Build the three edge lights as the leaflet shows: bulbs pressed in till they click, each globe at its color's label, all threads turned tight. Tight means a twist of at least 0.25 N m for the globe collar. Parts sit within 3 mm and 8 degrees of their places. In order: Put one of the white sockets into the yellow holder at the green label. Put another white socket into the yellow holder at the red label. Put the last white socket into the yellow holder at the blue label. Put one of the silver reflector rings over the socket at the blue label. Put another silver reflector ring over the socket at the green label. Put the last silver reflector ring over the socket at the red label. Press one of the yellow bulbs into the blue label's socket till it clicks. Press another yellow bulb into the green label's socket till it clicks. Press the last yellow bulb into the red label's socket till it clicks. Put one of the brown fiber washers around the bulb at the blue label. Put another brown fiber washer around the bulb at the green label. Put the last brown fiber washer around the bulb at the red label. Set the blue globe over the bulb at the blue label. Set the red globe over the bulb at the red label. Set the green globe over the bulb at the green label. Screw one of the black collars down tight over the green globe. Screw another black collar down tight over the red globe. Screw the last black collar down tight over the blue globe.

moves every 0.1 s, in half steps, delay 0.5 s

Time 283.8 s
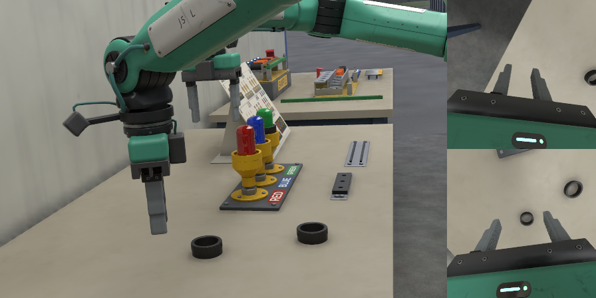C513 R489547530500600500597500474074e556500591 L471564432500600500492500600034e541473378

R490576463499460501500
R492582471499460501500
R495582480501462501500
R499582484500464500500
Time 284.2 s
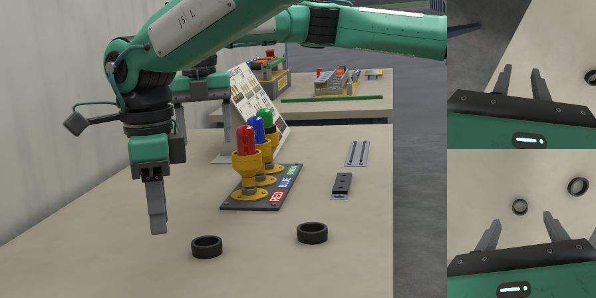C513 R485555517500600500600500498074e552505581 L471564432500600500492500600034e541473378

R500578492499466501500
R502570496499468501500
R501558499499474501500
R504532499500486500500
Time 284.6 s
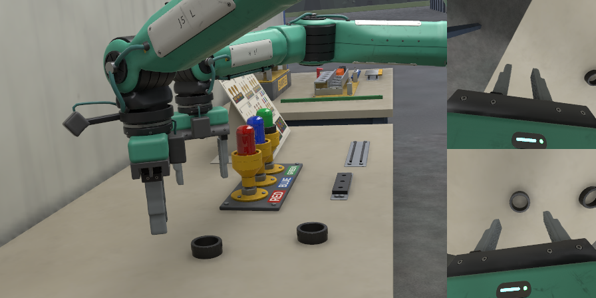C513 R482571508500600500596500527074e548514574 L471564432500600500492500600034e541473378

R503510500
hold
hold
hold
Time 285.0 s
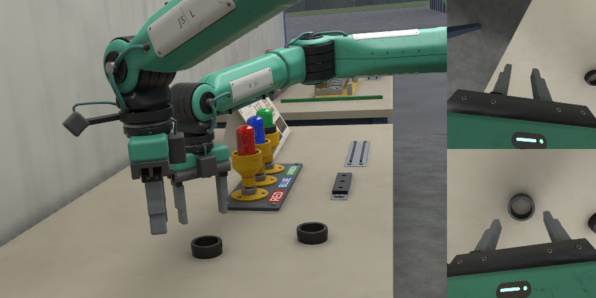C513 R481589506500600500585500553074e547525571 L471564432500600500492500600034e541473378

hold
R504496504
hold
hold
